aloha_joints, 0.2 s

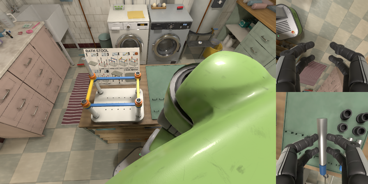R joints 78 -26 84 48 61 -126 85, 234 -587 153, 29 -2 -96, -40 -91 -10, 15, tips 19 -14 145, 18 17 146, -18 17 146, -18 -14 145. L joints 78 -25 87 46 52 -138 -130, 162 584 162, 0 0 -100, 26 97 0, 34, tips 18 25 146, 18 -25 146, -18 -25 147, -18 25 147. Torso joints 806. Base. Head -40 57. Camera 84 -46 800, 42 -35 -84, -65 -76 0
[1.360, -0.442, 1.526, 0.802, 0.913, -2.409, -2.275, 0.27, 0.018, 0.025, 0.146, 0.018, -0.025, 0.146, -0.018, -0.025, 0.147, -0.018, 0.025, 0.147, 1.363, -0.448, 1.465, 0.838, 1.066, -2.199, 1.485, 0.12, 0.019, -0.014, 0.145, 0.018, 0.017, 0.146, -0.018, 0.017, 0.146, -0.018, -0.014, 0.145, 0.806, 0.000, 0.000, 0.000, -0.703, 0.995]

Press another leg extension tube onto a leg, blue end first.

[1.360, -0.442, 1.530, 0.799, 0.915, -2.412, -2.273, 0.27, 0.018, 0.025, 0.147, 0.018, -0.025, 0.147, -0.018, -0.025, 0.147, -0.018, 0.025, 0.147, 1.363, -0.457, 1.496, 0.868, 1.358, -2.317, 1.520, 0.00, 0.019, 0.001, 0.138, 0.018, -0.009, 0.133, -0.018, -0.012, 0.131, -0.018, 0.011, 0.133, 0.805, 0.000, 0.000, 0.000, -0.703, 0.995]
